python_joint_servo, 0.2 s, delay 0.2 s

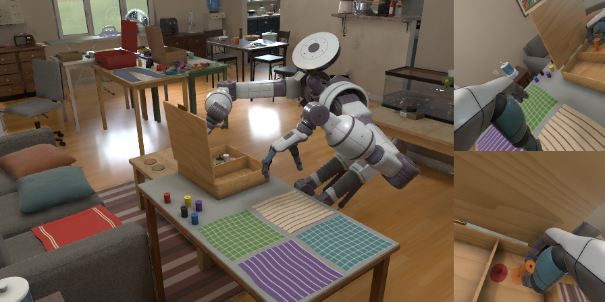R joints 125 18 -87 92 53 -81 73, 836 115 89, 0 0 -100, 100 5 0, 21, tips 23 36 153, 30 79 154, 5 76 154. L joints 30 72 40 114 76 -91 12, 583 594 219, 0 0 -100, -100 0 0, 119, tips 21 13 152, 30 -130 154, 6 -130 154. Torso joints 263. Base. Camera 1130 1917 915, -22 -89 -40, -97 25 -3
right.servo_j([2.188, 0.316, -1.526, 1.613, 0.932, -1.410, 1.282])
right.gripper.move(0.021)
right.move_thumb(0.023, 0.036, 0.153)
right.move_index(0.030, 0.079, 0.154)
right.move_middle(0.005, 0.076, 0.154)
left.servo_j([0.519, 1.258, 0.706, 1.995, 1.331, -1.581, 0.211])
left.gripper.move(0.119)
left.move_thumb(0.021, 0.013, 0.152)
left.move_index(0.030, -0.130, 0.154)
left.move_middle(0.006, -0.130, 0.154)
torso.move(0.263)
base.move(0.000, 0.000, 0.000)

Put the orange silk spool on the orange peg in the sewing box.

right.servo_j([2.182, 0.315, -1.546, 1.613, 0.923, -1.393, 1.296])
right.gripper.move(0.006)
right.move_thumb(0.022, 0.039, 0.152)
right.move_index(0.030, 0.076, 0.154)
right.move_middle(0.005, 0.077, 0.154)
